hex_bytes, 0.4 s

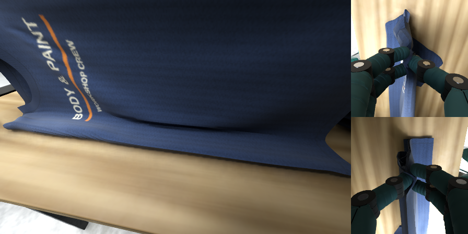R 266 -49 163, 0 100 -2, -15 -2 -99, 0, tips 0 -5 146, 12 9 147, -12 9 147. L -356 -51 267, 1 100 -3, 16 3 99, 0, tips 0 6 145, 12 -8 147, -12 -7 146. Base. Head 5 38. Camera 185, 0 61 79, 100 0 0

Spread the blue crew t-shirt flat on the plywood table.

8046AE9587A97ED800FFF800800800800800800800800800804941950851807800FFF800800800800800800800800800800800800800800
